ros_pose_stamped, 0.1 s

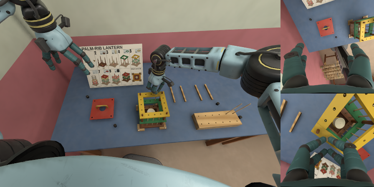R 493 -4 207, -4 0 -100, -82 57 3, 2, tips 19 -9 131, 19 9 131, -19 8 131, -19 -7 131. L 382 311 434, 0 0 -100, 0 -100 0, 112, tips 19 66 131, 19 -66 131, -19 -66 131, -19 66 131. Base. Camera 124 14 719, 54 9 -84, 17 -98 0
right_pose: {position: {x: 0.4934, y: -0.0041, z: 0.2069}, orientation: {x: 0.461, y: -0.887, z: -0.009, w: 0.019}}
right_gripper: {position: 0.0021}
right_thumb: {thumb_x: 0.0187, thumb_y: -0.0094, thumb_z: 0.1308}
right_index: {index_x: 0.0186, index_y: 0.0088, index_z: 0.1312}
right_middle: {middle_x: -0.0186, middle_y: 0.0077, middle_z: 0.1308}
right_ring: {ring_x: -0.0186, ring_y: -0.0067, ring_z: 0.1309}
left_pose: {position: {x: 0.3821, y: 0.3113, z: 0.4340}, orientation: {x: 1.000, y: 0.000, z: -0.001, w: 0.001}}
left_gripper: {position: 0.1117}
left_thumb: {thumb_x: 0.0186, thumb_y: 0.0661, thumb_z: 0.1310}
left_index: {index_x: 0.0186, index_y: -0.0661, index_z: 0.1310}
left_middle: {middle_x: -0.0186, middle_y: -0.0661, middle_z: 0.1310}
left_ring: {ring_x: -0.0186, ring_y: 0.0661, ring_z: 0.1310}
base: {forward: 0.0000, left: 0.0000, turn_left: 0.000}

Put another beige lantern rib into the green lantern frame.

right_pose: {position: {x: 0.4931, y: -0.0036, z: 0.1996}, orientation: {x: 0.461, y: -0.887, z: -0.008, w: 0.017}}
right_gripper: {position: 0.0022}
right_thumb: {thumb_x: 0.0187, thumb_y: -0.0104, thumb_z: 0.1308}
right_index: {index_x: 0.0186, index_y: 0.0099, index_z: 0.1312}
right_middle: {middle_x: -0.0186, middle_y: 0.0087, middle_z: 0.1308}
right_ring: {ring_x: -0.0186, ring_y: -0.0077, ring_z: 0.1309}
left_pose: {position: {x: 0.3817, y: 0.3114, z: 0.4343}, orientation: {x: 1.000, y: 0.000, z: -0.001, w: 0.001}}
